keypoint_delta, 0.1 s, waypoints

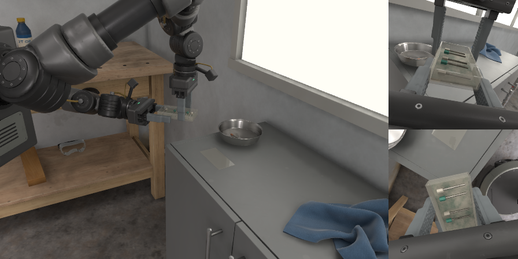R -17 384 881, 0 100 0, -27 -1 -96, 57. L -61 399 894, 96 0 -27, -27 0 -96, 57. Camera 503, 1 45 89, 100 -3 0

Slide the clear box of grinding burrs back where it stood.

R499499500499501491504501510 L500499500494500480505501520
